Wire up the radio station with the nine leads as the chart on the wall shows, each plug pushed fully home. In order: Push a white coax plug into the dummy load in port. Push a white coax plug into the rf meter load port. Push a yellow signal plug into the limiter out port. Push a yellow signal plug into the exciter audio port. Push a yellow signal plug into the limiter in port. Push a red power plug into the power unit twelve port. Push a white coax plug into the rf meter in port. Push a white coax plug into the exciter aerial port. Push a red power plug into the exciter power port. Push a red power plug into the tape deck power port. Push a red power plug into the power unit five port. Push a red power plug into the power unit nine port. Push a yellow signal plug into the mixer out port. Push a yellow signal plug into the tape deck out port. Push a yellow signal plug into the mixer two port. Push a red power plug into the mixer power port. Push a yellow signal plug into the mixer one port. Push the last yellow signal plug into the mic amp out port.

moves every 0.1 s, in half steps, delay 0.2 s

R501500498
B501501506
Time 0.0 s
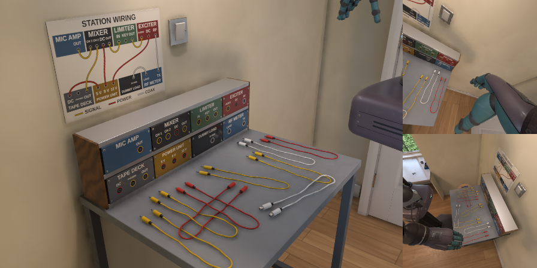C524 R614536521500600500445500583096t515488623i521606624m504606625r487607622l472604602e617443424

B504502520
B508504538
B512506553
B513508561
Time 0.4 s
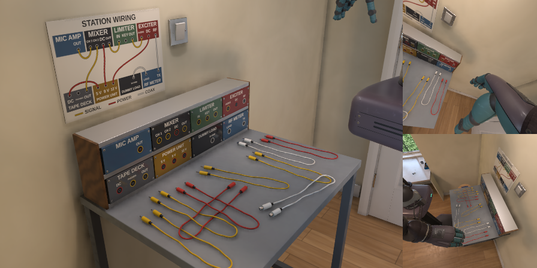C524 R607536521500600500440500580096t515488623i521606624m504606625r487607622l472604602e614443424

B513508561
B511507554
B508505540
B504503522
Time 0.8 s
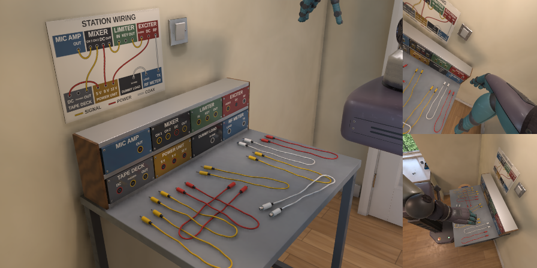C524 R578536519500600500426500568096t515488623i521606624m504606625r487607622l472604602e605443425

hold
hold
hold
hold
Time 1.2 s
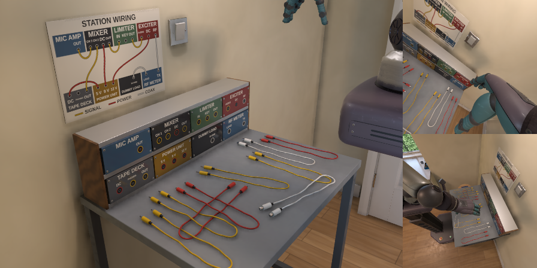C524 R575536518500600500425500566096t515488623i521606624m504606625r487607622l472604602e603443425

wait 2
Ri499500500m500491500r500498500
Ri497500500m500470494r500475500l501490505
Ri495500500m501447474r501445484l504460505
Ri495500500m502449453r502441459l507438483
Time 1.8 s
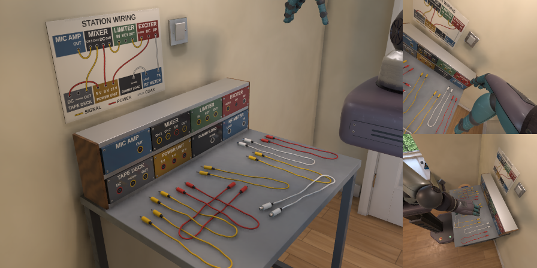C524 R575536518500600500425500566096t515488623i521606624m504601625r487605622l472604602e603443425

Rm502470457r502462446l506448457
Rr502487462l503475456
Rl500497473
Rr500500496l500500493
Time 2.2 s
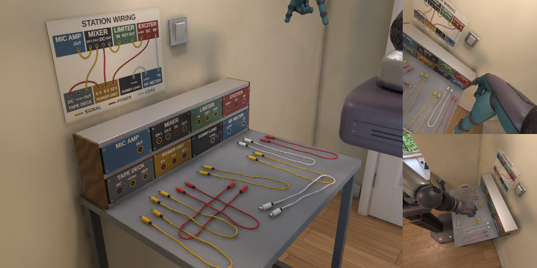C524 R575536518500600500425500566072t515488623i515605624m506544578r489540575l479538577e603443425

Rm500500499r500500498l501500498
Rl501500498
Rl501500498
Rl500501499
Rl500501499
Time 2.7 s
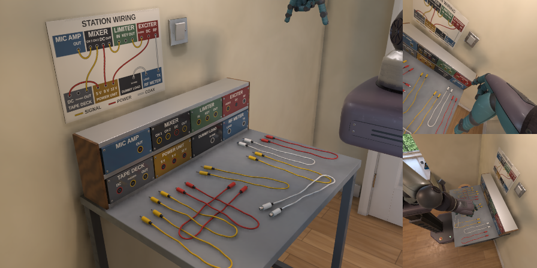C524 R575536518500600500425500566072t515488623i515605624m506544574r490540566l479539560e603443425

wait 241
R497514503500506503500t500509502i500485502
R492532506499514504500t500512501i500483498
R484560513498524509500t500512501i500485496
R477582520500534513500t500510498i500487485
R474598525501540514500t500510492i501489485
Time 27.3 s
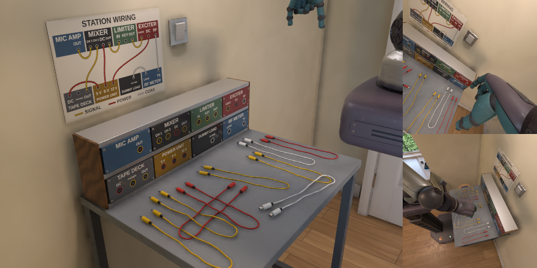C524 R573542519497600499431498572050t515500625i515587621m506544574r490540566l479539560e603443427

R474604525501542514500t500512485i501490489
R479590519499536510500t500510485i501491496
R486570514498530509500t501511489i501491499
R488552511499522507500t501511495i501488500e524516552
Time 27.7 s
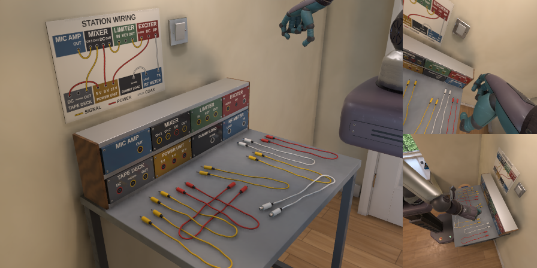C524 R568558523490599501448494585029t516515610i516573608m506544574r490540566l479539560e603446439

R491544508499520507500t501510498i501495500e531516547
R491542508500518506500t501510500i501495500e519516545
R489544507499518507500t501507500i500497500e486516544
R485550508499520507500t501506500e451516542
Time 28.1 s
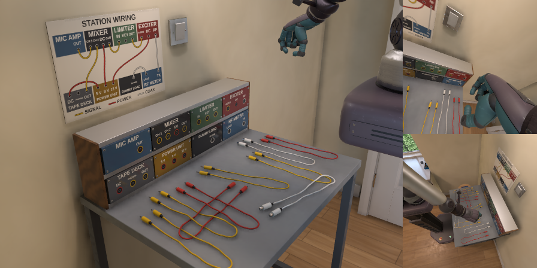C524 R567566525486599502459493591012t517527607i518564608m506544574r490540566l479539560e607448448

R485554511499522507500t500500498i501494497m500500499r500500499e427520543
R486556514501524508500t500497500i500499500m500500501r500501500e416524544
R483570517501532508500t500500499i500498499m500500501
R477588520501538511500t501510496i502491496m500500498r500500498l500500498e361556558
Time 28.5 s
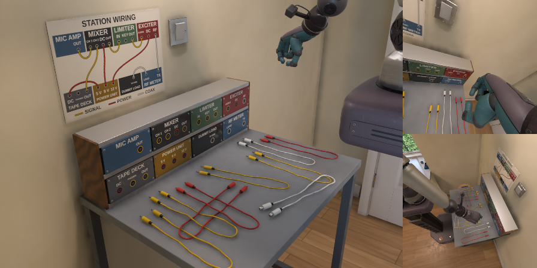C524 R564574527482598502468492595008t517529606i518560607m506544574r490540565l479539559e598451455

R474602525501544514500t500502500i500500499m500500499r500499500l500499500e333578557
R472608526501546514500t500500501i499504501m500500501r500500501l500500501e318600547
R472612526501548514500m500500501l500500501e289630520
R471612525501548514500t500499501m500500501e262666481
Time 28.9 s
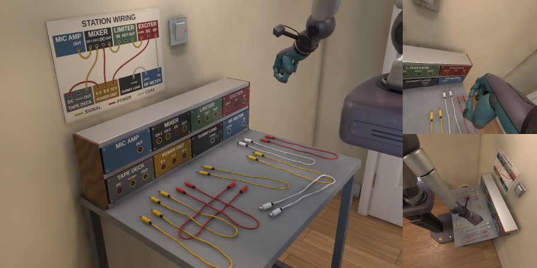C524 R559589530476597506491492599004t518533605i519559606m506543574r490540565l479539559e574462465

R469612524501548514500e253704439
R465608525503546515500e274734407
R465606525501546517500e321744395
R465608525501546517500e374730398
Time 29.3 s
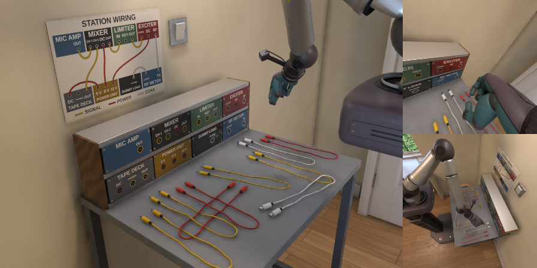C524 R555608535471595512518493598006t518532606i518562607m506543574r490540566l478539560e537491459

R468612525501548517500e424708417
R469614524501548517500
R472610524500546516500e483636464
R475602520500542516500e496600483
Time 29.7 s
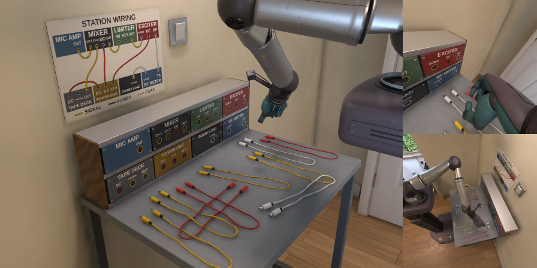C524 R548628540466591522546496589006t518532606i518562607m506543574r490540566l478539560e520525445

R480582517498534512500e502574494
R485558511501524508500e504548501
R492532506499514504500e503522503
R497514503500508503500e502510501
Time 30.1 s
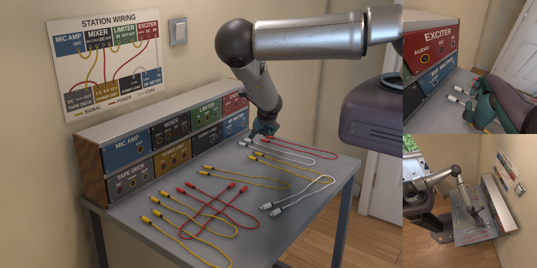C524 R544640543465590527561499580006t518532606i518562607m506543574r490540566l478539560e520540443

Re502504504
R503500500
hold
hold
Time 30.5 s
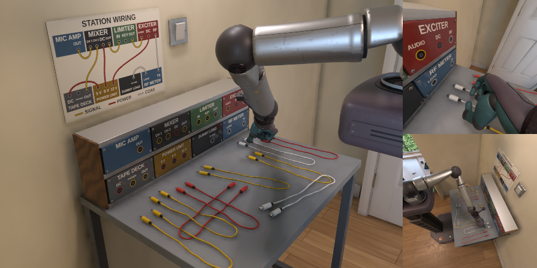C524 R544642543465589529563500577006t518532606i518562607m506543574r490540566l478539560e520541443

hold
hold
R504498501
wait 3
R492516509
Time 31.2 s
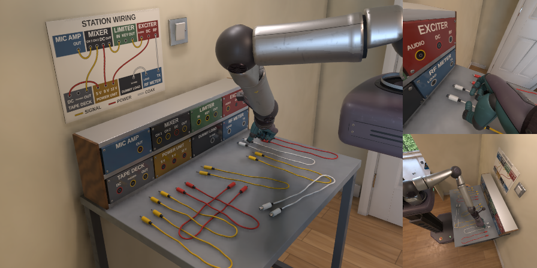C524 R544642543465589529563500577006t518532606i518562607m506543574r490540566l478539560e520541443

R483532520
R476546525500498500500e513546516
R481550523e514552512
R487544515e512548505
R495536506e508536499
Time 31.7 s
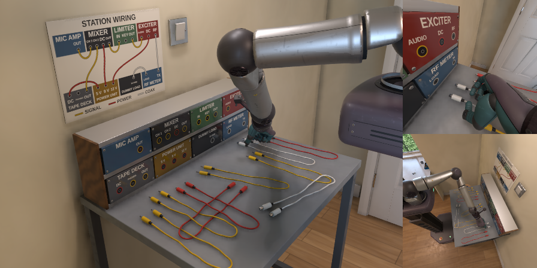C524 R541648547465589528563500578006t518532606i518562607m506543574r490540566l478539560e522546446

R499522502e506524500
Re503512500
hold
Rt499505501i500496501
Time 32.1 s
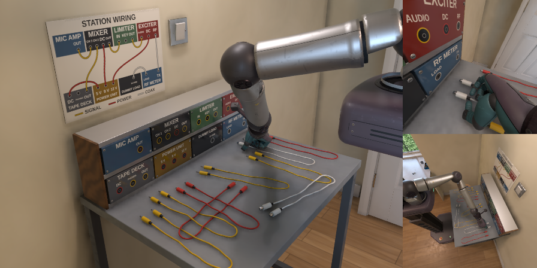C524 R540653548465589529563500578006t518532606i518562607m506543574r490540566l478539560e523551446

hold
Ri500496501
Ri501495500
Ri501495500
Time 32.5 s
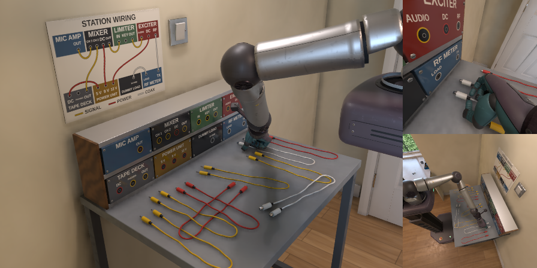C524 R540652548465589529563500578001t518536606i518559608m506543574r490540566l478539560e523551446

Ri501495500
Rt500500498i500497498r500500499
Rt501510494i502489493m500500497r500500497l500500498
Rt502518489i504483488l501500497
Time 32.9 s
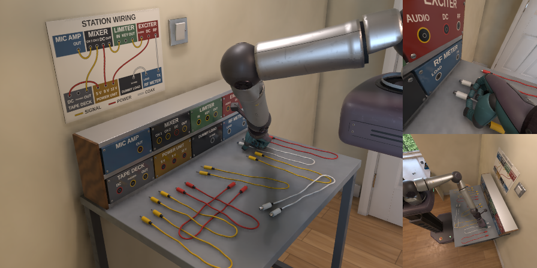C524 R540652548465589529563500578000t518537606i519555608m506543574r490540566l478539560e523551446

Rt502519488i504482488m500500497r500500497
Rm500500497r500500497l501501497
Rm500500497r500500497
Rt503518489m500500497r500500497l500500498
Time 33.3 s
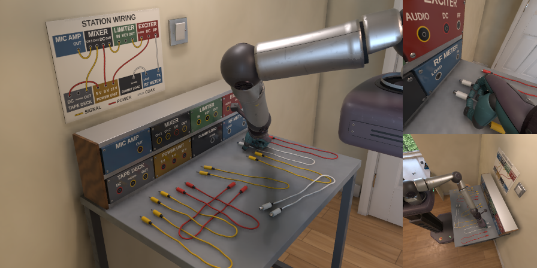C524 R540653548465589529563500578000t518538604i519553606m506543571r490540563l479539557e523551446

Rm500500497r500500497l500500498
hold
Rt503518489i504482488m500500497r500501497l500501498
hold
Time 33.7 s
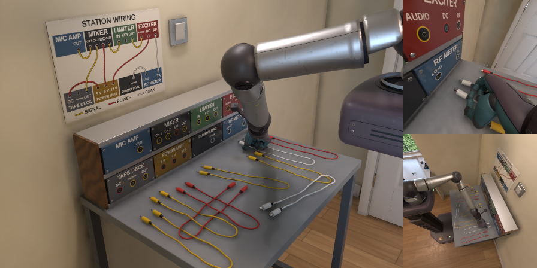C524 R540653548465589529563500578000t518539604i519553606m507544567r490540559l479540553e523551446

R501490498m500500497l500501498
R500470497t503519488m500501498r499501499e492478494
R488454487493502502500t503518489i504483488m500501498r499501499l500501499e489442504
R471448470484506507500t502514493i503487492m500501498r499501499l500501499
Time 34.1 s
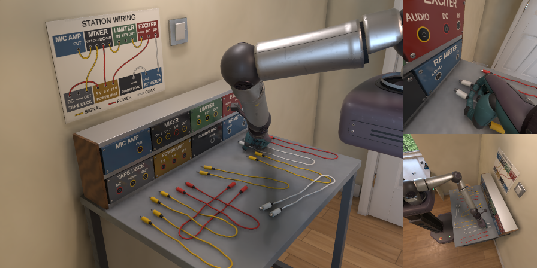C524 R540652548465589528563500578000t518539605i519552607m507544564r490541557l478541551e522550445

R451454450471510512500t501510496i502491495m500501498r500501498l500501499
R437462436464512517500t501509496r500501499
R427468435462510517500t502512494i503489493
R425476444466508515500t502514492i503487491m500500501
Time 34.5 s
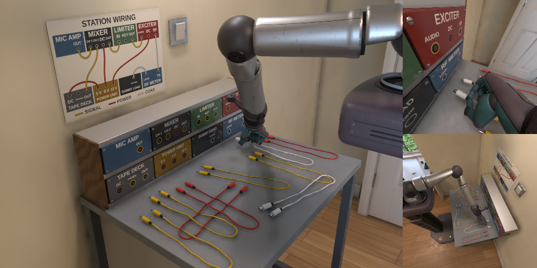C524 R533645541461590519566513574000t517538606i519553608m507545562r490543555l478542550e523529453

R429486466474504512500t502516490i503485489
R438500489485502508500t503518489i504483488
R455510504t503520487i504482486
R475510505496500502500t502516490i503485489r500501500
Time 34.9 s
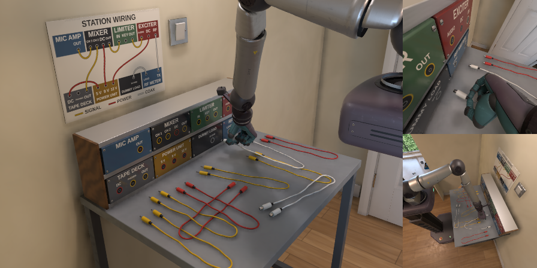C524 R521642533455589507567529568000t517539606i519553608m507545562r490543555l478542550e535511470

Rt502512494i502488493m500500499r500501499
R500500500t502509495i502490494
hold
Rt502510494m500500501r500500501
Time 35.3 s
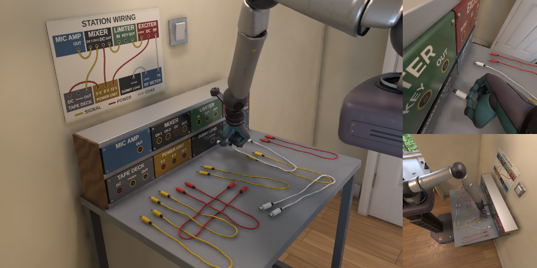C524 R518644534455589505567530568000t517539606i519553608m507545562r490543555l478542550e538511473

hold
R501500498503496503500
R503500500505490507500
R504502498508482512500
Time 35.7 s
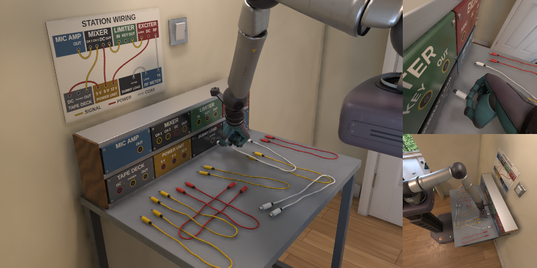C524 R518644534454589505567531568000t517538606i519553608m507545562r490543556l478542550e538511473

R503500500511478515500
R503500497511478515500
R499494502512480513500
R500494503508486509500
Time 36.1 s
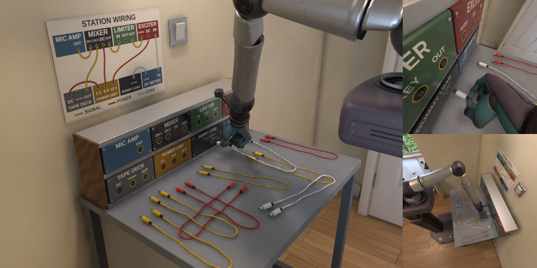C524 R518644534447585504556531577000t517538606i519553608m507545563r490543556l478542550e528519461

hold
hold
hold
hold
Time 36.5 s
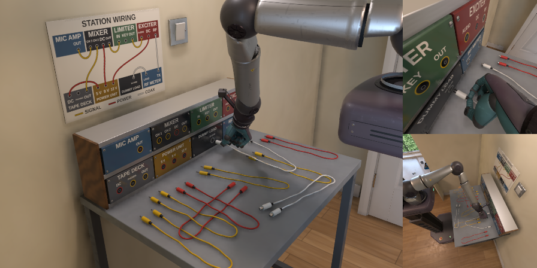C524 R517644534444583503551531580000t517538606i519553608m507545563r490543556l478542550e523525454

R500498500503502503500
R497498503505502507500
R495498503
R493500505
R494498508
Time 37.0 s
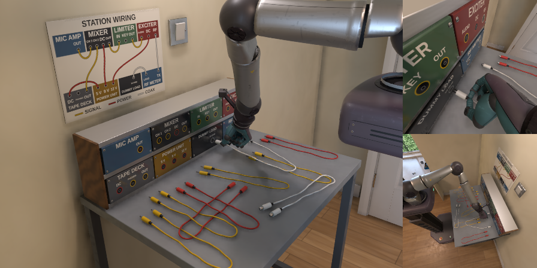C524 R517644534443582505551530580000t517538606i519553608m507545563r490543556l478542550e522528451

R494498508
R495498509
R494498508
hold
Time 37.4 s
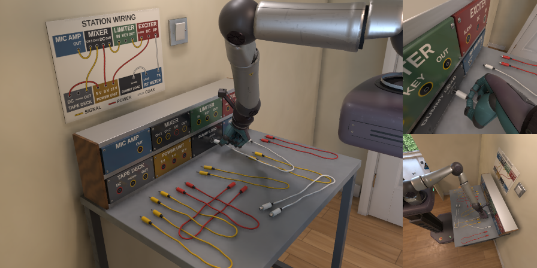C524 R516644535442581506551530581000t517538606i519553608m507545563r490543556l478542550e523527452

Rt502513493i503488492
Rt502515492i503486491
Rt503517490i504484489
Rt503518488i504483487
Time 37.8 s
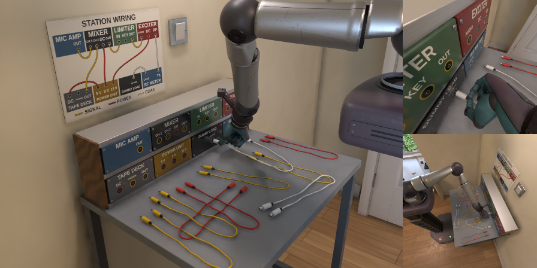C524 R515644536442581506551530581000t517539606i519553608m507545563r490543556l478542550e523527453

Rt504520487i505481485
R493498502t504522485i505479483
R485498505
R478496507
R474494509
R474492509
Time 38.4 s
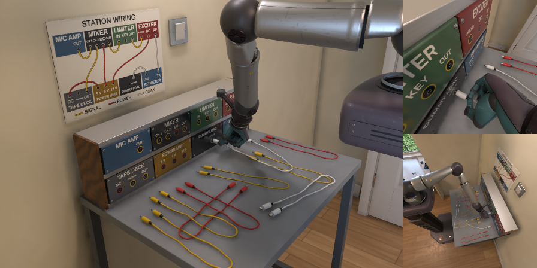C524 R515644536443582506551530580000t517539606i519553608m507545563r490543556l478542550e523527454

R471492512
R473494514
hold
hold
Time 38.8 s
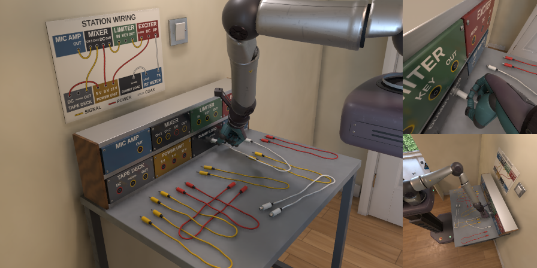C524 R513644537443582506552530580000t516539605i519553608m507545563r490543556l478542550e524526455

hold
R489496504l500500501
R499498502t505515491i504485489m500500502r500499502l501499502
Rt503503498i501498496m500498506r500499503l501499503
